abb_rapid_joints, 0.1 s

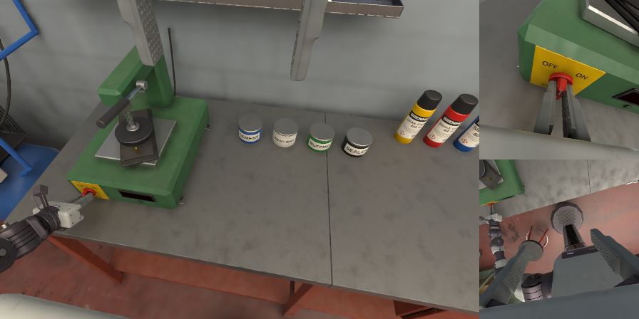R joints 170 -2 -112 92 -51 78 -163, 303 62 1507, 0 0 -100, 0 -100 0, 104. L joints -24 56 -5 79 -2 10 63, 447 549 909, 86 -5 -51, 1 -99 13, 12. Torso joints 901. Camera 126 17 1606, 61 11 -78, 18 -98 0
T_ROB_R: MoveAbsJ [169.6,-1.6,-112.0,91.9,-51.4,78.4,-163.1], vmax, fine, tool0;
T_ROB_R: g_MoveTo 104.0;
T_ROB_L: MoveAbsJ [-23.6,56.4,-5.3,79.0,-2.3,9.7,62.7], vmax, fine, tool0;
T_ROB_L: g_MoveTo 11.9;
Set_torso [901.0];

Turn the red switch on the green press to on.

T_ROB_L: MoveAbsJ [-24.9,55.4,-7.2,83.7,4.6,0.1,51.0], vmax, fine, tool0;
T_ROB_L: g_MoveTo 8.1;
